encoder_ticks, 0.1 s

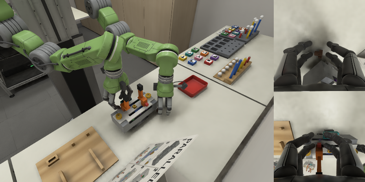R joints -28 2 42 69 117 153 53, 465 10 105, -4 0 -100, -2 100 0, 25, tips 18 -21 147, 18 20 147, -18 20 146, -18 -20 147. L joints 0 5 38 54 152 109 -80, 576 167 23, 12 -13 -98, 69 -70 18, 38, tips 18 27 146, 18 -27 147, -18 -27 146, -18 27 146. Torso joints 750. Base. Camera 857 -203 582, -56 45 -69, 66 75 -6
1730,2065,2530,2832,3377,3785,2653,25,18,-21,147,18,20,147,-18,20,146,-18,-20,147,2051,2105,2478,2666,3781,3290,1133,38,18,27,146,18,-27,147,-18,-27,146,-18,27,146,750,0,0,2048

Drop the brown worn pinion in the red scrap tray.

1730,2064,2533,2832,3375,3788,2652,26,18,-21,147,18,21,147,-18,21,147,-18,-21,147,2051,2105,2472,2666,3786,3279,1136,39,18,27,146,18,-28,147,-18,-27,146,-18,28,147,750,0,0,2048
